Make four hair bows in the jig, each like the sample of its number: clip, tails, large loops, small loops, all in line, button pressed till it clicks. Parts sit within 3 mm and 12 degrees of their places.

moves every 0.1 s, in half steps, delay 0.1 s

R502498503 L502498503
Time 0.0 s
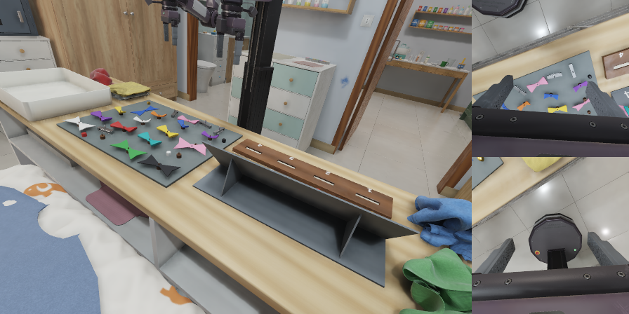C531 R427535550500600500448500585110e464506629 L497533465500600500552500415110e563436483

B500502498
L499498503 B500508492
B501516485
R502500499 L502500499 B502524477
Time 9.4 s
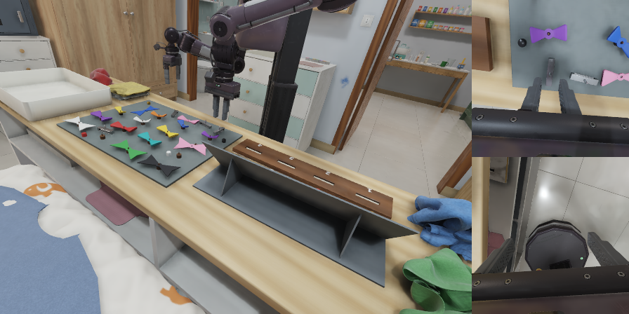C531 R426582559500600500523500597110e507556589 L495577439500600500414500550025e556477412

hold
hold
hold
L501508502500502500500
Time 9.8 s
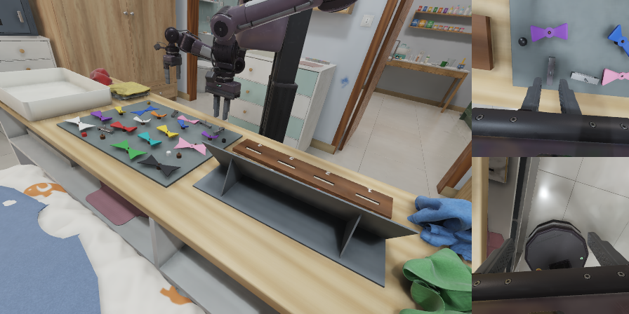C531 R426582560500600500523500597110e507556589 L496577440500600500413500550025e556477412

L500520500500504500500
L500536500500506500500
L500544500499506503500
L503540501e482508490
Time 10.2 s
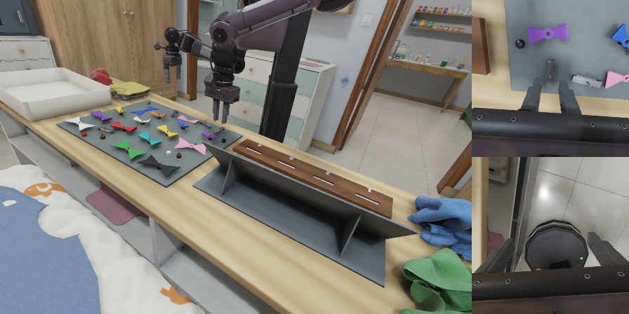C531 R426582560500600500523500597110e507556589 L495582439501600500415500553025e553477411

L504530502500502500500e483510492
L501518502
L501510502
L503506501
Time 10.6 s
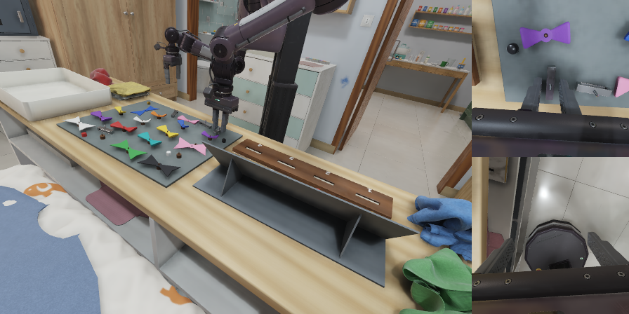C531 R426582560500600500523500597110e507556589 L495589439500600500416500554025e550478409

hold
L501498502
L502498503500500500482
hold
L501498502
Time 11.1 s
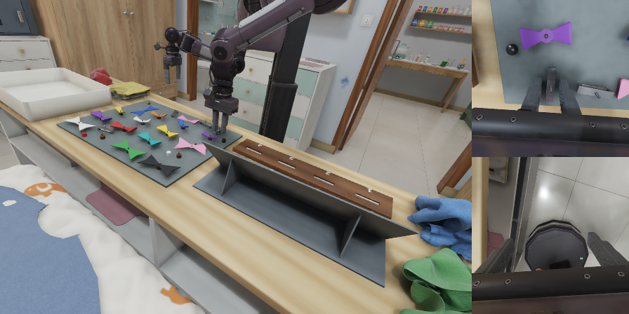C531 R426582560500600500523500597110e507556589 L496590439500600500416500554025e549478409

hold
hold
hold
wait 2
L501486502497500499500
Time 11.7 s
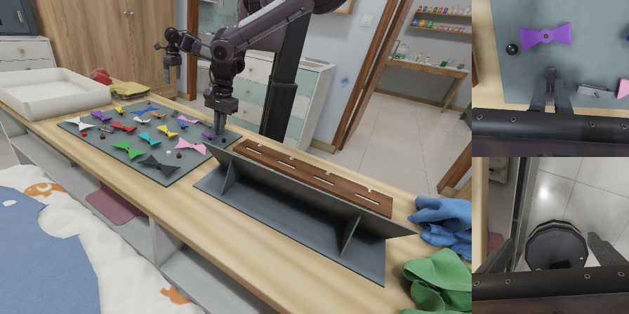C531 R426582560500600500523500597110e507556589 L496590439500600500416500554011e549478409

L501470502
L504446502497498495500
L507430500495496492500
L512440490493486493500
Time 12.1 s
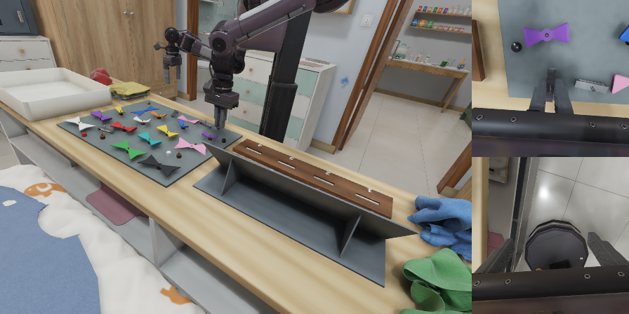C531 R426582560500600500523500597110e507556589 L496585439501600499416501554011e551477410

L520464483494474494500e514486508
L522482479493468497500e512470507
L524494478494464499500e513470509
L524498478494464499500
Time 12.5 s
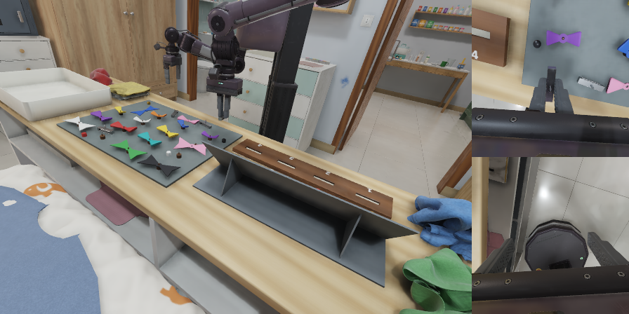C531 R426582560500600500523500597110e507556589 L498575437506600495409507542011e555474412

L524498478494464499500
L524498478494464499500
L524498478493464500500
L524498478493464500500
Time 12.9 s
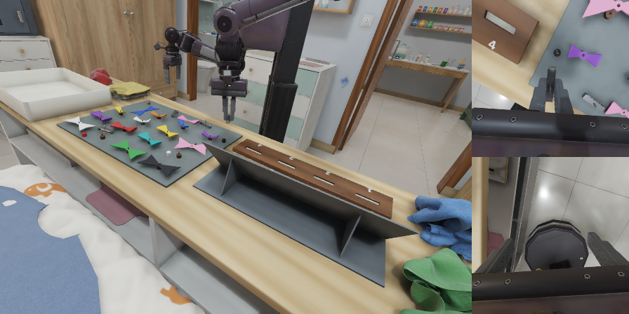C531 R426582560500600500523500597110e507555589 L504574431509599493401510512011e559470414

L524498478494464502500
L524498478494464502500e525500517
L525500477493464500500
L524500478493464500500
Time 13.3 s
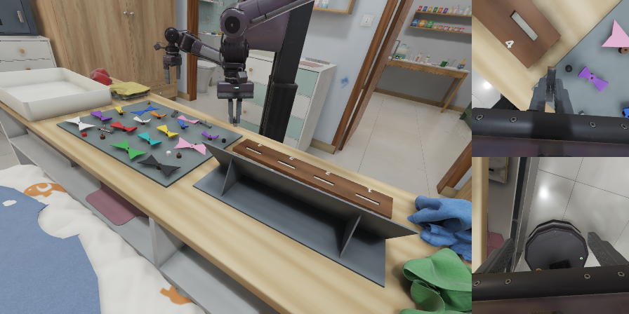C531 R426582560500600500523500597110e507556589 L509574425510599491402509483011e564469418

L524498478493464500500
L524498478494464502500
L524498478494464502500
L525498479491464501500e504484507
